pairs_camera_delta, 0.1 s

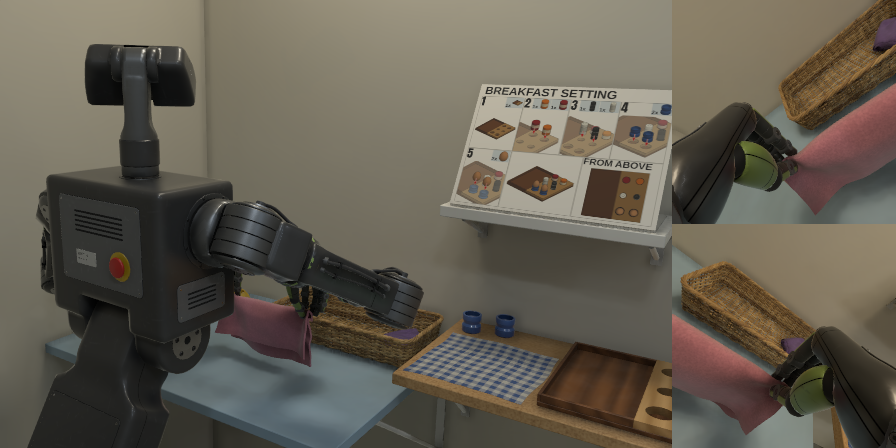R -69 198 1514, 10 90 42, 54 -41 74, 0, tips 16 34 124, 21 49 125, 3 48 126, -12 47 121, -27 49 109. L -254 170 1631, 11 91 41, -55 40 -74, 0, tips 15 -35 124, 22 -51 126, 2 -49 126, -13 -47 121, -28 -49 109. Base. Camera 707, 2 -97 -23

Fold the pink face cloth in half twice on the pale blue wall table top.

R: position x=+1 y=+16 z=+5 rotation rx=-2.3 ry=-0.7 rz=+0.7 thumb thumb_x=+4 thumb_y=+35 thumb_z=-17 index index_x=-3 index_y=-20 index_z=-10 middle middle_x=+2 middle_y=-10 middle_z=-6 ring ring_x=+0 ring_y=+0 ring_z=+0 little little_x=+0 little_y=+1 little_z=+0 | L: position x=+1 y=+16 z=+5 rotation rx=-1.9 ry=-0.3 rz=+1.2 grip=-1 thumb thumb_x=+4 thumb_y=-36 thumb_z=-18 index index_x=-3 index_y=+23 index_z=-11 middle middle_x=+4 middle_y=+11 middle_z=-6 ring ring_x=+0 ring_y=+0 ring_z=+0 little little_x=+0 little_y=-1 little_z=+0 | base forward=+0 left=+0 turn_left=+0.0
